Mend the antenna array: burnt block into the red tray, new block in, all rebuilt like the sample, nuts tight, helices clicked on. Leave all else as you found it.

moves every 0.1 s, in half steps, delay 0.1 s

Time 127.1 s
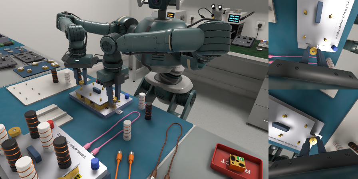C530 R444598431501600500400501504023e411545498 L481599397500600501574500567023e551532370

R498500500500604500500e501490502 L500500500500606500500
R498500500500610500500 L500500500500608500500
R498500500500610500500e504484501 L500500500500608500500
R498500500500608500500 L500500500500608500500
R498500501500608500500 L500500500500610500500
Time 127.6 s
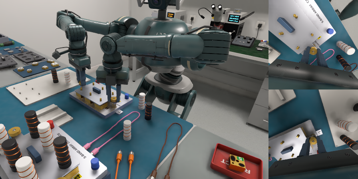C530 R443598431500600500445500583023e411542498 L481599397500600501598500479023e551537368

R498500501500610500500 L500500500500610500500e501512496
R498500501500610500500e503484503 L500498500500608500500
R498500501500610500500 L502498499500608500500
R500500502500608500500 L502498499500608500500
R500500502500608500500e503484503 L500498498500610500500
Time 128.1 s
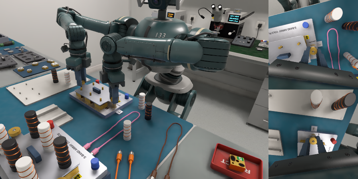C530 R444598431500600500544500590023e412539498 L481599397500600501531501405023e551541367

R500500502500610500500 L500498498500610500500
R500500502500610500500 L500498498500608500500
R500500502500608500500e505482503 L500498498500608500500
R500500502500608500500 L500498498500608500500
R500500502500610500500 L500498498500608500500e502504499
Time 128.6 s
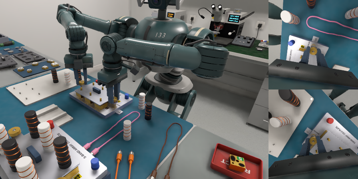C530 R444599431500600500600500507023e413535498 L481599397500600501433501425023e550545366

R500500500500610500500 L501498496500610500500
R500500500500608500500e508480502 L501498496500610500500
R500500500500608500500 L501498496500608500500
R500500500500610500500 L501498496500608500500
R500498500498610500500 L500498498498608500500
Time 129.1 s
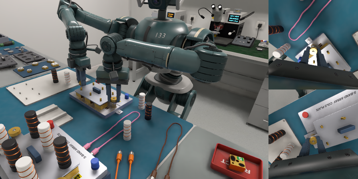C530 R444599431500600501557500418023e415530498 L481599397500600501402500520023e550548366

R500498500498610500500e510476500 L499498498498608500500e500504500
R498498500500608500500 L499498498500608500500
R499498498500608500500 L499498498500610500500
R499498498498602500500 L499498498500602500500
R499498498498564500500 L499498498500562502500
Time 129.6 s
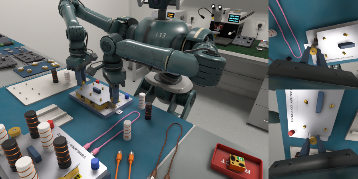C530 R444599431500600501457501410023e418525498 L481599397500600501468499595023e550551365

L499498498500522502500
hold
R499498498500500500500
hold
R499498498500500500511 L499498498500498500511
hold
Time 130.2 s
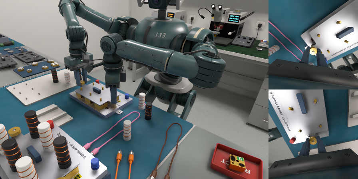C530 R444599431501600501433501426023e418523498 L481599397500600501496499600023e550552365

hold
R500500500500498500500
R501500502500492500500 L500500500500492500500
R501500502500456500500e498504501 L500500500500458500500
R500502500500418500500 L500500500500420500500
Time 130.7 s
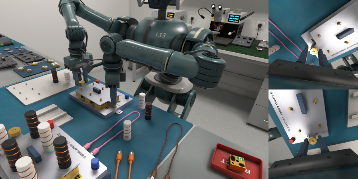C530 R444598430500600500435501424034e418524498 L481599397500600501493499600034e549552365

R500502500500402500500 L500500500500402500500e504484501
R500500502500400500500 L500500500500398500500
R501498502500400500500 L500500500500398500500
R500500500500400500500 L500500500500400500500
R500502500500400500500e494512501 L500500500500400500500
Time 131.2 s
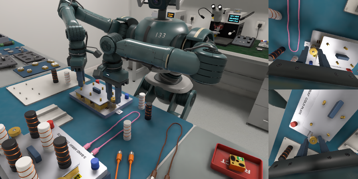C530 R444598431501600500517500401034e416529498 L481599397500600501419500558034e550549366

R500500500500398502500 L502500500500400500500
R500500500500398502500 L502500500500400500500
R500500502500400500500 L500500500500398500500
R500500502500400500500 L498500500500398500500
R500500500500400500500e496512499 L500500500500400500500e501484502
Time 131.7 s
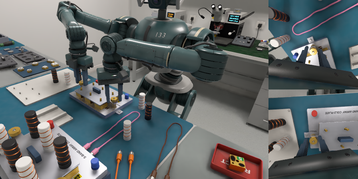C530 R444599431500600500591500458034e414533499 L481599397500600501406501466034e550547366

R498500500500400500500 L500500500500400500500
R498500500500398500500 L500500502500400500500
R500502500500398500500 L500500502500400500500
R500500500500400500500e499508498 L500500500500398500500
R500500500500400500500 L500500500500398500500
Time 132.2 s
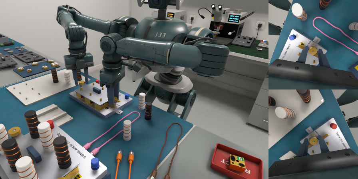C530 R443599431501600500586499551034e412538499 L481599397500600501474501403034e550544366

R500500500500400500500 L500500500500400500500e501482504
R498500500500400500500 L500500500500400500500
R500500498500398502500 L500500500500400500500
R500500498500398502500 L500500500500400500500
R500500500500400500500e500504498 L500500500500398500500
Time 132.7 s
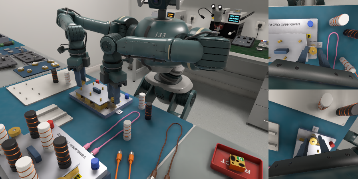C530 R443599431500600500507500600034e411541498 L481599397500600501565501424034e551540367

R500500500500400500500 L500500502500398500500
R500500500500406500500 L500500502500406500500e498478508
R500502500502442500500 L500500500500442500500
R500500500500480500500
hold
